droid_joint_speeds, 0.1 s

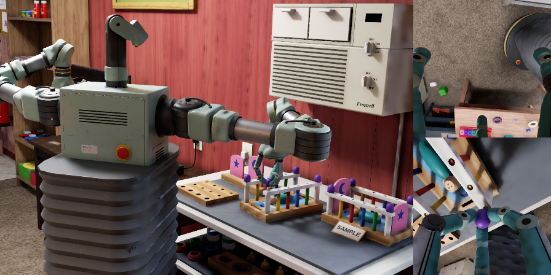R joints 102 108 -97 138 -120 104 15, 242 -435 153, 13 11 -99, -95 30 -9, 17, tips 0 -17 146, 15 8 146, -13 8 146. L joints 98 71 -71 117 -133 147 -99, 369 372 288, 0 0 -100, 0 -100 0, 142, tips 0 82 147, 71 -41 147, -71 -41 147. Torso joints 312. Base. Camera -1393 -652 669, 94 25 -23, 26 -97 2

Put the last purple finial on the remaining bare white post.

[-0.04, -0.07, 0.00, -0.02, -0.01, 0.06, 0.01, 0.99, 0.000, 0.023, -0.014, -0.033, -0.016, -0.024, 0.031, -0.014, -0.020, 0.00, 0.00, 0.00, 0.00, 0.00, 0.00, 0.00, 0.00, 0.000, 0.000, 0.000, 0.000, 0.000, 0.000, 0.000, 0.000, 0.000, 0.000, 0.000, 0.000, 0.00]
